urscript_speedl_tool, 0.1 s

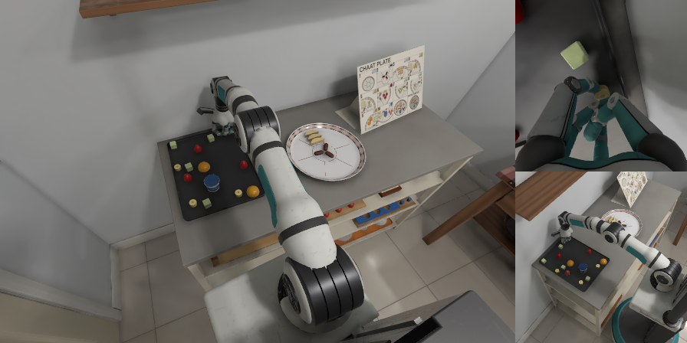R -151 771 830, -7 99 10, 81 0 58, 21, tips 0 -17 145, -20 7 92, 12 16 148, -11 15 147, 13 4 120. Base. Camera 1639, 0 79 61, 100 0 0

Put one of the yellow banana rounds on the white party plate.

speedl(in_tool([0.011, 0.008, -0.134, 0.00, 0.00, 0.00]), a=5)
rq_move(245)
set_thumb([0.000, 0.000, 0.000])
set_index([0.000, 0.000, 0.000])
set_middle([0.000, 0.000, 0.000])
set_ring([0.000, 0.000, 0.000])
set_little([0.000, 0.000, 0.000])
set_base([0.000, 0.000, 0.00])
